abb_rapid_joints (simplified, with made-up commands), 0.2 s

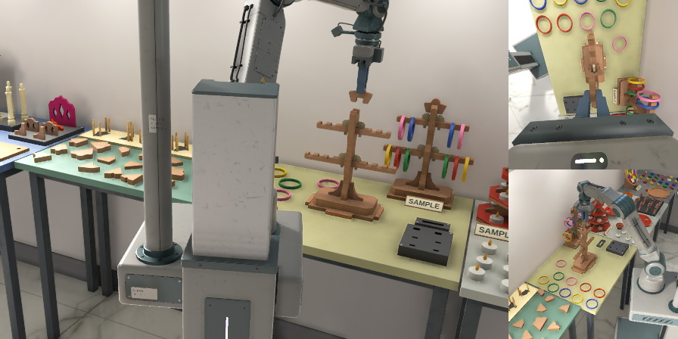R joints -1 28 -48 84 21 78 60, 502 -276 365, 1 1 -100, 94 -33 0, 10. Torso joints 512. Base. Camera -1018 -86 692, 93 6 -36, 8 -100 4
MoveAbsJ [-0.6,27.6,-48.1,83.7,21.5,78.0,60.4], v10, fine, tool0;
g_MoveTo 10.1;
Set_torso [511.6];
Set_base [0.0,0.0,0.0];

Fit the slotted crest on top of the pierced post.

MoveAbsJ [-2.0,28.3,-47.8,84.5,21.5,76.6,61.8], v100, fine, tool0;
g_MoveTo 0.3;
